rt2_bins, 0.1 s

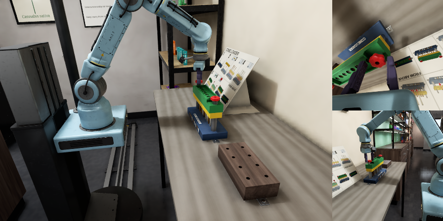R 560 11 173, 0 -1 -100, 38 92 -1, 46. Base. Camera 295 -897 428, 10 91 -40, 99 -12 -4

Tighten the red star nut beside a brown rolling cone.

0 124 128 128 127 129 171 92 128 128 128
